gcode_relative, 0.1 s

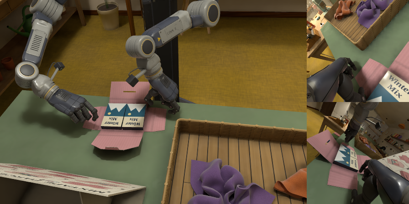R 463 -363 24, 15 24 -96, 52 80 28, 35, tips 15 12 111, 16 81 113, 6 43 74, -10 40 66, -22 40 59. L 471 -112 25, -15 -23 -96, -52 -81 27, 36, tips 15 -12 111, 15 -82 113, 6 -44 74, -10 -40 66, -21 -39 60. Base. Camera 1084 -184 661, -71 6 -70, 16 98 -8

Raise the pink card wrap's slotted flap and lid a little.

T1 G91 G1 X-0.4 Y0.1 Z-3.3 A0.0 B0.0 C0.0 S35.4
T2 G91 G1 X0.2 Y0.1 Z-3.6 A0.0 B0.0 C0.0 S35.7
